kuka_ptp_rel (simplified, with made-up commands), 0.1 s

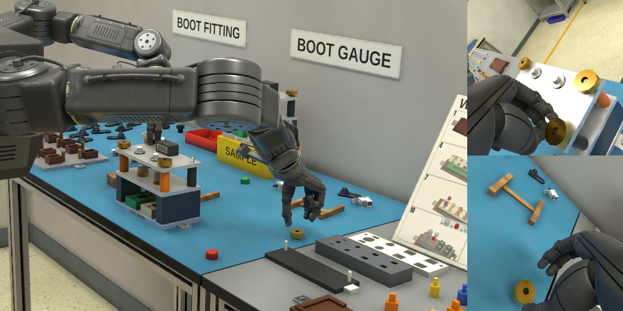R joints 103 51 -124 99 58 -40 62, 588 -244 43, 0 0 -100, 99 11 0, 42, tips 13 13 105, 20 67 106, 5 67 105, -9 34 55, -18 33 50. L joints 101 44 -104 103 130 -61 -63, 446 83 141, 1 -1 -100, 34 94 -1, 0, tips 3 -45 98, 21 -52 106, 6 -48 106, -8 -35 49, -18 -34 45. Torso joints 652. Base. Camera -308 -1332 549, 54 80 -27, 83 -55 4

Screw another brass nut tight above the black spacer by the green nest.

R: PTP_REL {A1 -0.03, A2 0.04, A3 -0.02, A4 -0.07, A5 0.06, A6 0.11, A7 -0.10}
L: PTP_REL {A1 0.30, A2 -0.21, A3 0.34, A4 -0.21, A5 0.19, A6 -0.71, A7 0.08}
L: GRIP(11.4)
L: SET_thumb({thumb_x 0.8, thumb_y 5.3, thumb_z 0.2})
L: SET_index({index_x -0.4, index_y -2.8, index_z 0.2})
L: SET_middle({middle_x 0.0, middle_y -2.7, middle_z 0.1})
SET_base({forward 0.2, left 0.2, turn_left 0.05})
